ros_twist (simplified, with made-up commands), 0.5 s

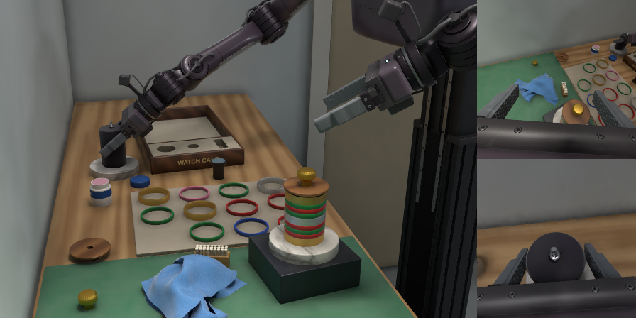R 661 -337 72, 74 -19 -65, -24 -97 0, 81. L 458 332 323, 67 -51 -54, -61 -79 -1, 110. Base. Camera 922 1054 587, -37 -85 -37, -91 40 0

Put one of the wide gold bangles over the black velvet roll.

right_twist: {linear: {x: -0.067, y: 0.018, z: 0.055}, angular: {x: 0.00, y: 0.00, z: 0.00}}
right_gripper: {position: 0.081}
left_twist: {linear: {x: 0.000, y: 0.000, z: 0.000}, angular: {x: 0.00, y: 0.00, z: 0.00}}
left_gripper: {position: 0.110}
cmd_vel: {linear: {x: 0.000, y: 0.000}, angular: {z: 0.000}}
